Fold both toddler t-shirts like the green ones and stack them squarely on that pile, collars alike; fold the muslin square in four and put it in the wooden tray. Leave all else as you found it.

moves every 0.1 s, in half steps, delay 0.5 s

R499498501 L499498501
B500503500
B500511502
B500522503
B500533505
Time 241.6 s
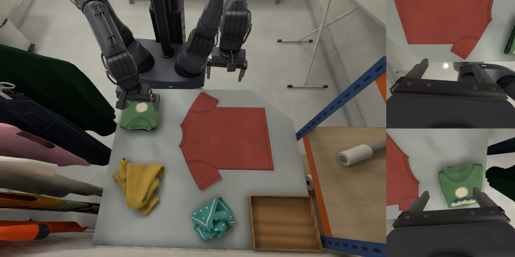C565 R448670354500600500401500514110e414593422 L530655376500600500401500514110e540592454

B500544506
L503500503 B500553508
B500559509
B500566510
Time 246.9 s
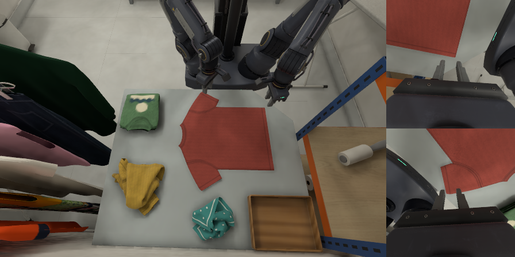C565 R515687386500600500439500421028e472589439 L580684366500600500495500600028e622591422

R501514501 L501518501
R500512503 L500516503
R500510503 L500514503
R500508503 L500512503
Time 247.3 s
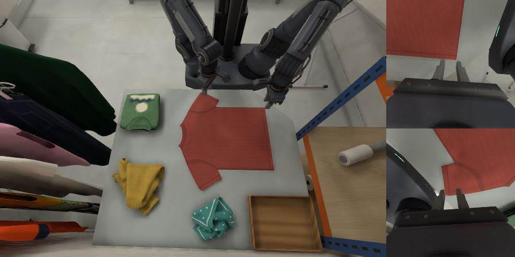C565 R515690386500600500443500418028e474589437 L580689366500600500504500600028e622591420

R501506501 L500508500
R500504500 L500504500
hold
R500500503 L500500503
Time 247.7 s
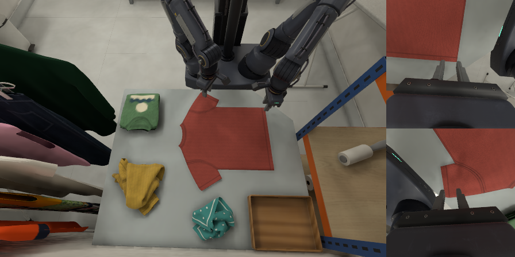C565 R515694386500600500443500417028e475589435 L580693366500600500504500600028e621592417

hold
hold
hold
hold
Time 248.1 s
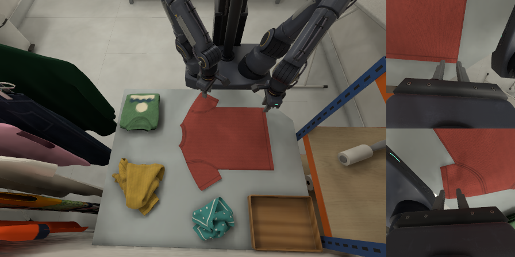C565 R515695386500600500443500418028e476589434 L580695366500600500504500600028e621592416

R500498503
L500496503
R500498503
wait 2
R500506503 L500508503
R500514503 L499516504
R500522503 L499522504
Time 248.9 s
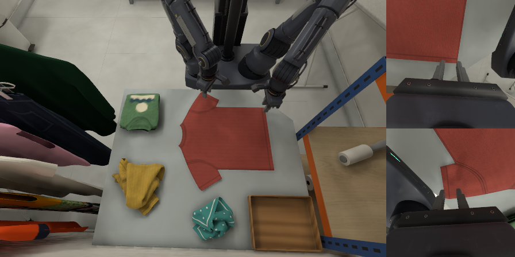C565 R515695387500600500443500418028e476589434 L580695366500600500504500600028e621592416

R500524500 L497524503
R499522501 L499524501
R500518503 L499520501
R501510501497500500500
L500502503
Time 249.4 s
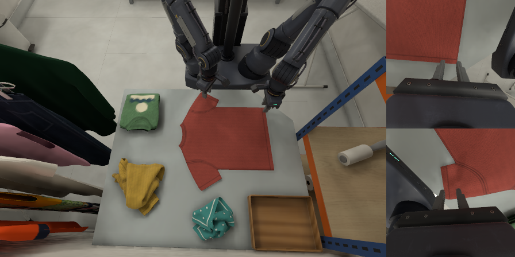C565 R515697387500600500443500417028e476589433 L580697366500600500504500600028e621592415

hold
hold
hold
R499502501 L500500503
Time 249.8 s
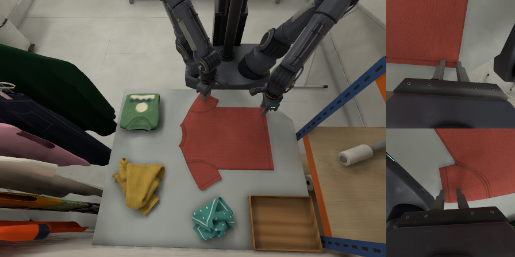C565 R515702387500600500443500417028e479588429 L580702366500600500504500600028e620593411

R500504503 L500504503
R500504503 L500504500
R500504503 L500504500
R499504501 L499504501
R499504501 L500506503
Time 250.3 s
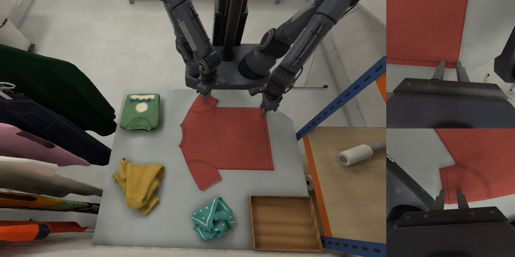C565 R515702387500600499444499417028e479588429 L580702367500600500504500600028e620593411

R499504501
R500504503 L500504503
hold
hold
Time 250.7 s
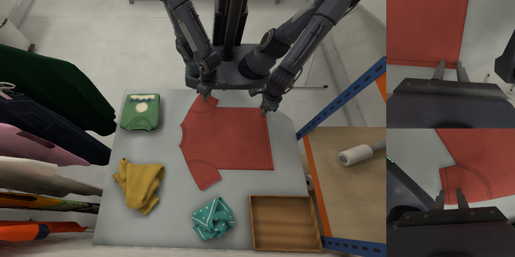C565 R515703387500600499443499418028e480588429 L580703366500600500504500600028e620593411

hold
R499504501500500500495 L500504503501500499495
hold
R499502501
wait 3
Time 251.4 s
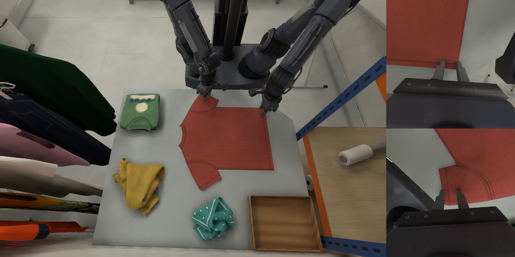C565 R515703387500600499443500418028e480588428 L580703366500600499504501600028e619593410

R500502500500500500495 L500504503501500501495
R499504499 L500504500
R497504497500500500495 L500504500503500500495
R497502497 L500504497
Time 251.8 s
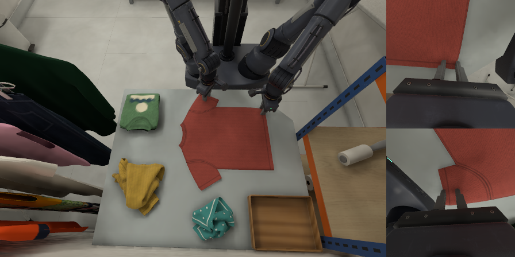C565 R515703387500600500443500418023e480589428 L580703366501600499504501600023e619593410

R497502497499500501496 L500504497500500500495
R496502496 L500504497500500500500
R496504496500500500497 L500504497500500500497
R496504496
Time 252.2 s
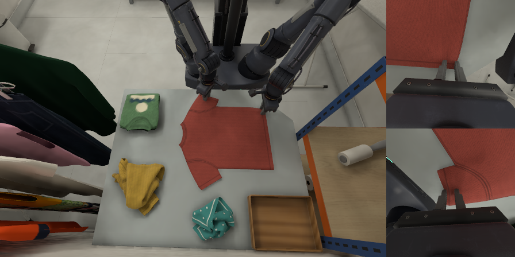C565 R515703386500600500443500418014e480589428 L580703366500600499504501600015e619594410

R496502496 L500504497
R496502496 L500504494
R497502494 L500504494
R497504494 L500504494500500500495
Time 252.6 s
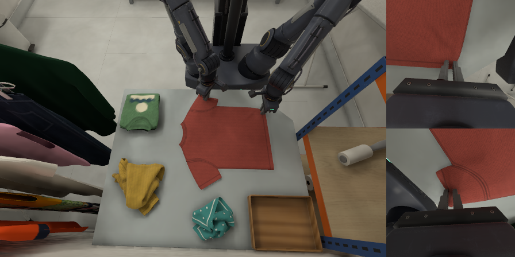C565 R515703386500600499443500418006e480589428 L580703365500600500504500600006e619594409

L501504496
R499502499
hold
hold
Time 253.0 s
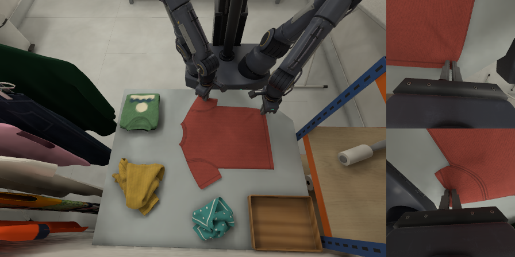C565 R514703385500600500443500418006e480589427 L580703364500600500504500600005e619594409

R500496497500496500500 L501500499503500500500
R500490494500494500500 L500496497
R500482492503490500500 L500492497503498500500
R498472490504486498500 L499488499504498501500
R499464483506484497500 L500482497507500501500
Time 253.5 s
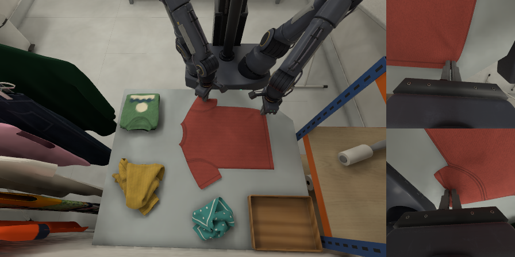C565 R514703384500600500443500418006e480589427 L580703364500600500505500600003e619594408

R499460477507480495500 L500478494508500500500
R500460473507478495500 L500478492508500500500
R497458470508478497500 L500480492508500500500
R497460468508478497500 L500482492508500500500
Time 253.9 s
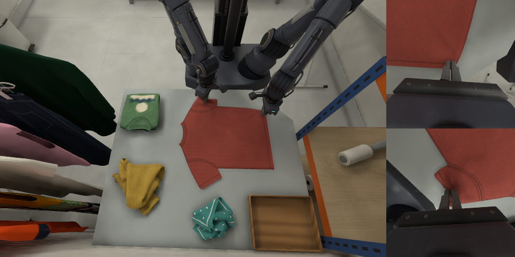C565 R514701383500600502448502415006e479589428 L580702363500600502504498600002e619594408

R499464463508478497500 L500482492510500498500
R500470462507478498500 L500482489510500498500
R500472459507476498495 L500484489508500500500
R498476458508476500500 L500488489508500500500
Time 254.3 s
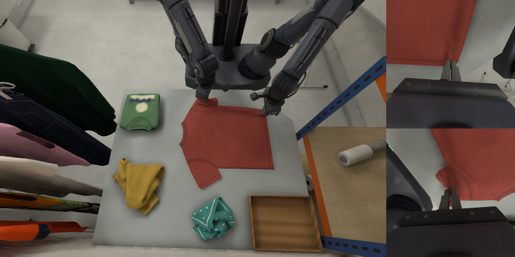C565 R513694378503600506459506409006e478589428 L579699361500600507504493600002e619595407

R497482459508478500500 L501490487508500500500
R498486455508478500500 L499492486508500500500
R498490455508478500500 L499494486508500500500
R498496455508478500500 L498496487508500500500
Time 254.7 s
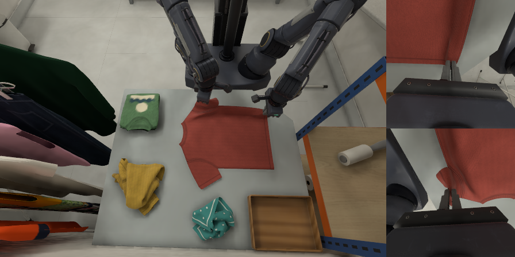C565 R513686370503599513476513404006e480590422 L579695359501599514504486599002e619596404

R498500455508478500500 L500498489508500500500
R497506456508478500500 L501502487508500500500
R498510458508478500500 L501504487508500500500
R498514458507478501500 L498506487508500500500
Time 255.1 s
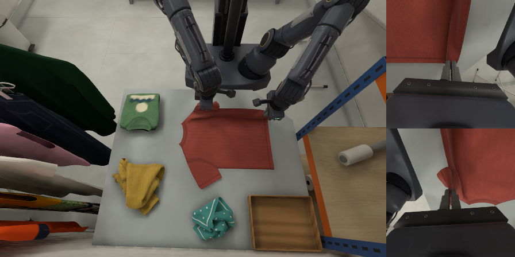C565 R513682361501598519490519402004e482592415 L579693356501598520504480598002e618597401

R500518459507476501500 L498506487508500500500
R499522460509476503500 L500508489508500500500
R499526463509478503500 L501510490508500500500
R499530466509478503500 L500514492508500500500
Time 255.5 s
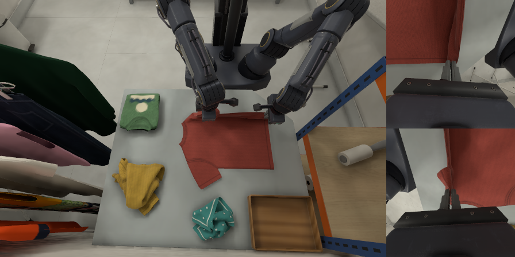C565 R512683351498596526508526404004e487597401 L579693353501596527504473596002e616600395

R497534468506478503500 L500514492508500500500
R499534472506478503500 L498514493508500500500
R498534476507478504500 L498514493508500500500
R499530480506482503500 L500514494507500498500
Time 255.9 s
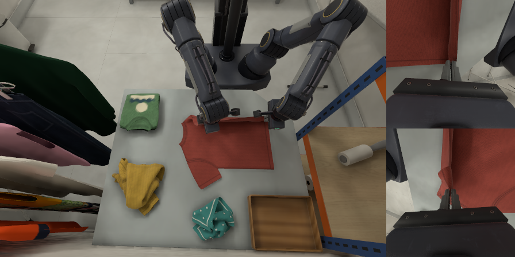C565 R512686343493595531521532408004e490602393 L579694350501595532504468595002e615602391

R499526486506486503500 L500512497506500500500
R498518493503488503500 L500506500503500500500
R498514496501492501500 L500504500503500500500
R500506497500496500500 L500502500
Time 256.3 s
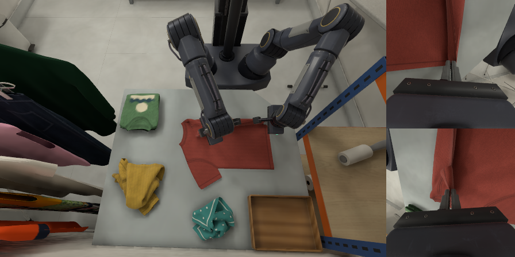C565 R512694335485592535536538415004e495612382 L579698348501592539504461592002e614607384

hold
R499498501
hold
R499498504
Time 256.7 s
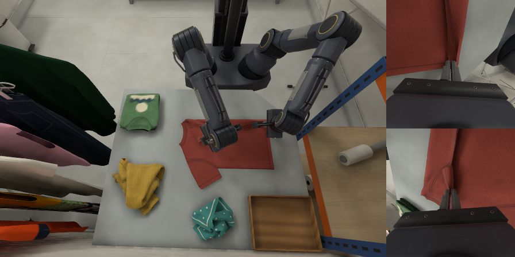C565 R512699332480591537543542420004e497615379 L579700347502591542504458591002e613609382

R500490508 L499496504
R501480514 L499492507
R501468523 L499488510
R501462528 L500486511
R501466525 L500488511
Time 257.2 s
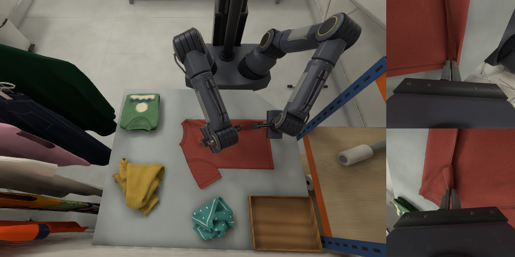C565 R512699332479591536545542421004e497616378 L579700347502590543504457590002e613609381

R501474520e503484517 L499490510
R500486511
R500496506
R499506501 L500500503
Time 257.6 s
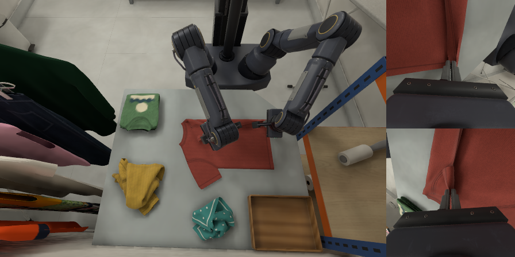C565 R512695335479591536545542421004e496612382 L579699348502591542504457590002e613608383

R499514499 L501504501
R500524494 L500506500
R500530489 L499508499
R500530489 L499506499
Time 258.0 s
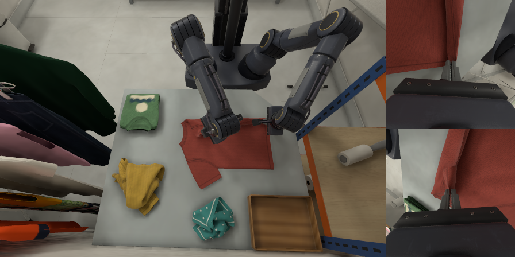C565 R512691338479591536545542421004e496609385 L579697349502591542504457590002e613607384

R498524493 L501506499
R498512496
R499504499
hold
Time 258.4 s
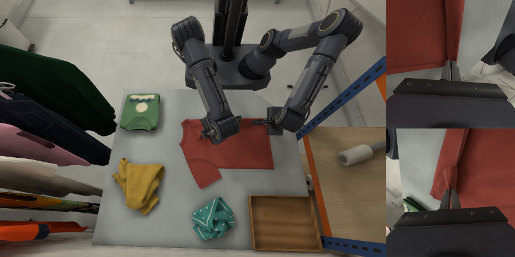C565 R512694337479591536545542421004e497611382 L579698349502590543504457590002e613608383

hold
hold
R500498503500500500510 L499498501500500500510
R500498503500500500504 L499498501500500500505
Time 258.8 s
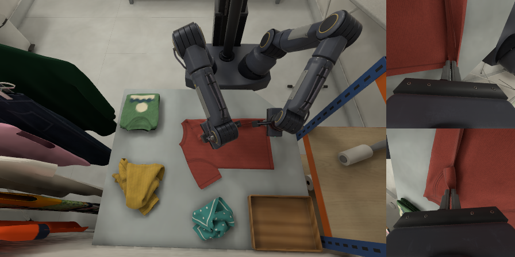C565 R512699335479591537545542421004e497613381 L579700349502590543504457590002e613608383

R501498501500500500510 L499500501500500500512
hold
R500500500500500500509 L500498500500500500510
R500500500 L500498500
R501498499496500499515 L500498497494500500509
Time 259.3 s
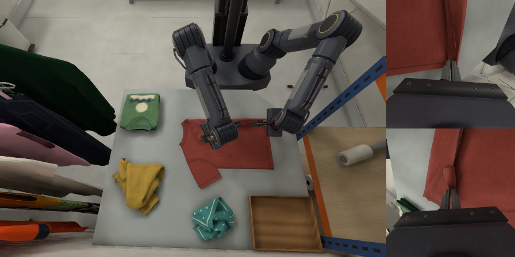C565 R512699335479591536545542421011e497613381 L579700349502590543504457590012e613608383

R503498497491500495500 L498500496489500500500
R504498493486500492500 L498498493483500501500
R507500487483500489500 L500498489480500501500
R511500483483500489500 L499498483479500499500
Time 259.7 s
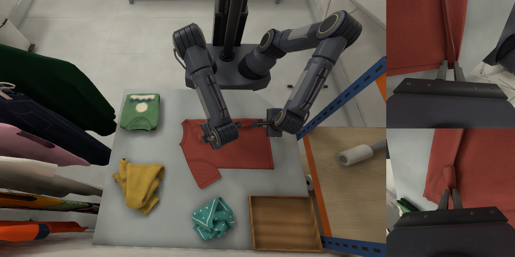C565 R512699335479591536545542421017e497613380 L579700348502590543504457590022e613609383

R513502480483500489500 L499500480479500499500
R513502477481500491503 L499500477477502501503
R513500477481500491500 L498498476479502502500
R516500477483500489500 L499498475479500502500
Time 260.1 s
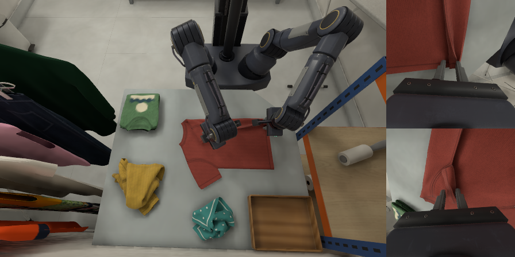C565 R513699333484595528547533418024e495611383 L579700346501594533504467594025e614606386

R516500477483500489500 L498498476480500501500
R513494477483500489500 L501494476482500499500
R512484478486500492500 L499484477483500501500
R512478478488500495500 L499480477486500501500
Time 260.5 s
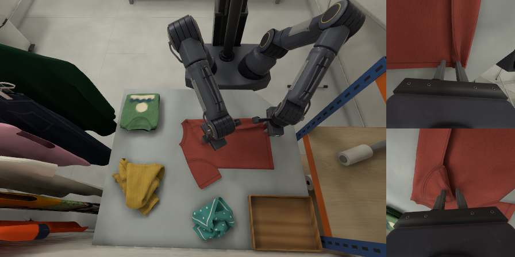C565 R515699329489598518548521415024e494610384 L579700342501598520504480598025e614604388

R512476481491500495500 L498478482489500500500
R507480487493500496500 L498482487
L500490494497500500500
R501496501 L500496500
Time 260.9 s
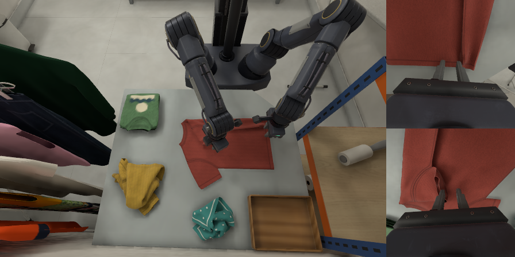C565 R518699324497600506549507413027e492608386 L579699337501600507504493600028e615602391

hold
hold
R497496489 L500496489
R492492473 L499490475
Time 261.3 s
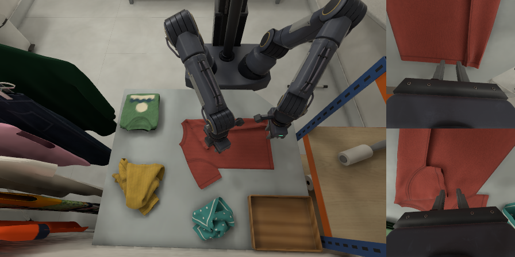C565 R520695320500600500549500413027e492607387 L578695333500600500504500600028e615601393

R487488452 L498486455
R485488440 L498486443
R483490436 L496490439
R484492438499502499497 L496492439500498500497
R484494444 L498494446
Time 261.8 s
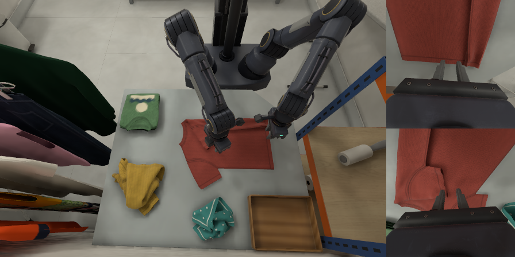C565 R520694318499600500549500413027e492608386 L578695331500600500505500600028e614602392

R487498447 L500496450
R487504452500500500500 L498502455
R490510455 L497510456
R490518458 L497518459
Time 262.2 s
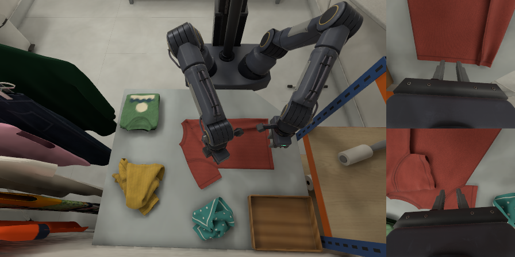C565 R517692307500600500549500413027e493614380 L578693321500600500505500600028e612606386

R490524464 L500524465
R490524472 L500522473
R494518483 L499516483
R497508494 L500506494
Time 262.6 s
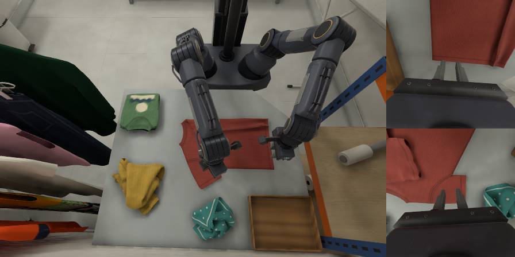C565 R514692295500600500549500413024e496628370 L577692309500600501504499600025e608613377

L500502500
hold
hold
R500504503 L499504501
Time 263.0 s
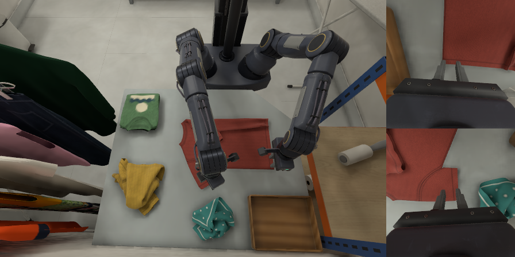C565 R512697287500600500549500413024e499639365 L577697302500600501504499600025e606619372

R499510504 L499510501
R499514504 L500516503
R497514506 L500516503497502500500
R500516506500502500500 L499514501
R499512504 L499512504
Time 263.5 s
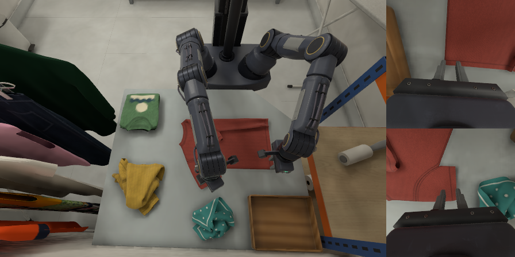C565 R512698287500600500549500413024e499639364 L577698301500600500504500600025e606619372

R499508504
hold
L499498501
hold
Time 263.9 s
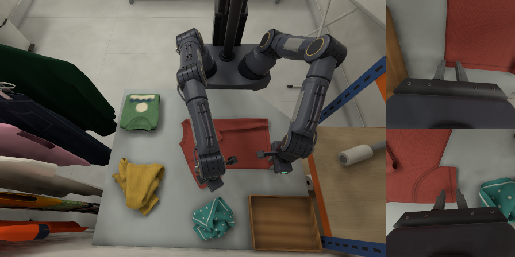C565 R512701287500600500548500413024e498639365 L577701301500600500504500600025e606620371

hold
R500500503 L500500503
R500504503 L500504503
R500506503 L501506501
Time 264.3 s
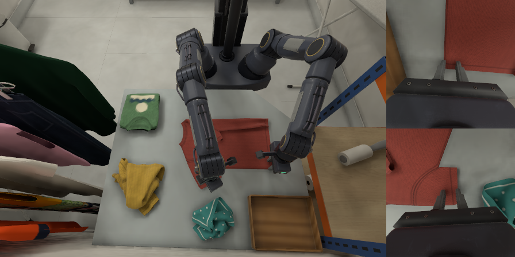C565 R512703287500600500548500412024e498639365 L577703301500600499505501600025e606620371

R500506503 L500506500
R500506503 L499506501
R500508503
hold
R500506503500500500495 L500506503500500500495
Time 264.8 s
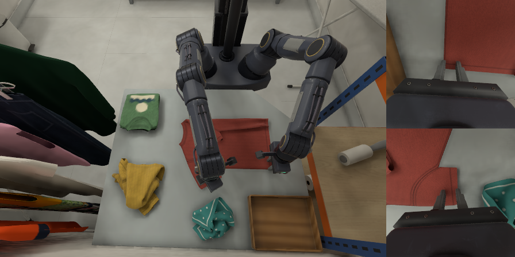C565 R512703287500600500548500412024e498639365 L577703301500600499505501600024e606620371

R499506504
R497506506501500501490 L500506506500500500490
R496506507 L500506508
R497506509500500500494 L500506508500500500490
R496506510 L500506506500500500495
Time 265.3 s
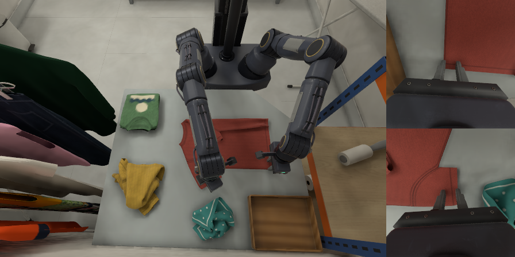C565 R512704287500600500548500412024e498639365 L577703301500600499505501600025e606620371

R495504509500500500497 L500504508500500500493
R496504507 L500504508
R496506507 L500506508500500500495
R495504509 L500506508
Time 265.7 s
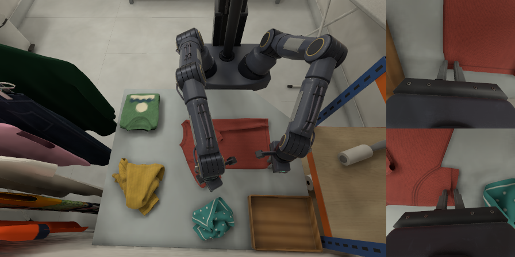C565 R512703288500600500548500412010e497638365 L577703302500600499505501600014e606620371

R495504509 L500504508
hold
L500506506
R499506504
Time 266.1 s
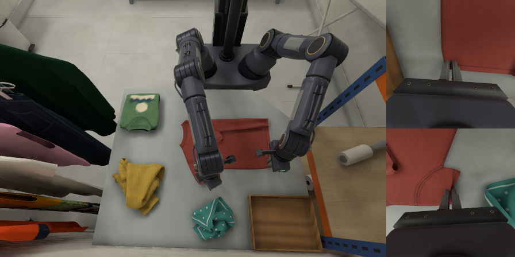C565 R511703289500600499548499412005e496635366 L577703303500600499505501600002e607619372

hold
hold
hold
hold
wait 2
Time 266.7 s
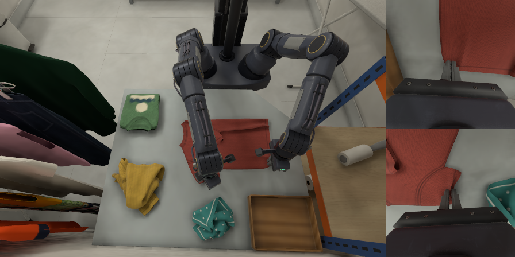C565 R511703289500600499548499412005e496634366 L577703304500600499505501600002e607618372

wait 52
R499500507 L500504506
R499494510501504499500 L500500506500498500500
R501484514499510499500 L500496508
R501474517496514499500 L500492508497498500500
R501466523494516497500 L499486510492500500500
R500462527493520496500 L499482510489500500500
R500460533491524497500 L500482511492500500500
R501460537491524497500 L502482513492500500500
R501464540491522497500 L501484514492500500500
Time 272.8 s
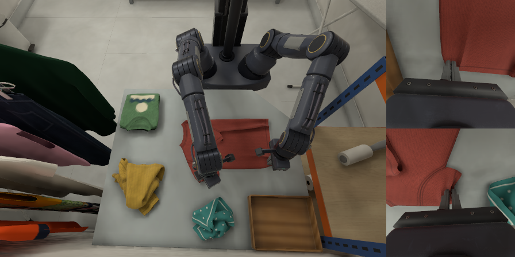C565 R511702291501600499545499410005e495632368 L577703304500600499504501600002e607618373

R500468541491522497500 L499484516490500499500
R502472542491524497500 L501486514490500499500
R502476545490524499500 L502488515490500502500
R502480545490524499500 L501492517490500502500
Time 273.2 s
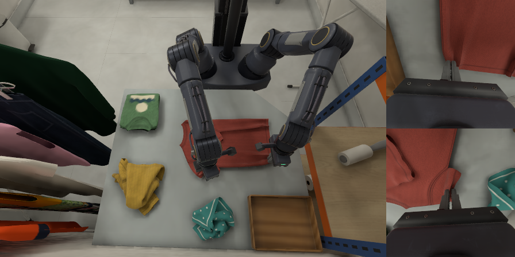C565 R511695296502600494532493405005e492621375 L577700306500600493504507600002e609613377

R502482548490522499500 L501492517489500500500
R500488547492522500500 L499492516490500499500
R502494548492522500495 L501494517492500500500
R502498548492524500500 L501498517492500500500
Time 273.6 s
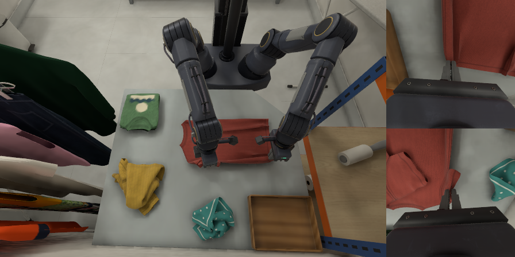C565 R511689304502599487515487402005e490610385 L577697309500599486504514599002e610609382

R500502550492524500500 L501500517492500500500
R500506547492522503500 L501500517492500500500
R500510544492522503500 L501502517490500502500
R502514545492522503500 L501504514489500500500
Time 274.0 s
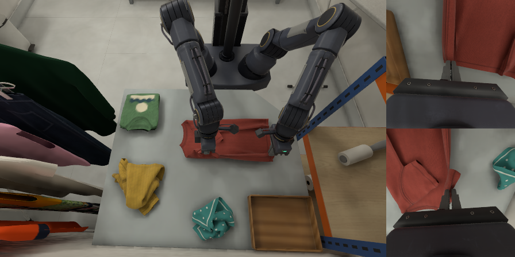C565 R511685313500598480499480402005e489601395 L577696312499598479504521598002e611605387

R500518544492524503500 L501506514490498499500
R501522540492524503500 L501508514490500499500
R501524537492524503500 L501508514492500500500
R501524534492522503500 L500510511492500500500
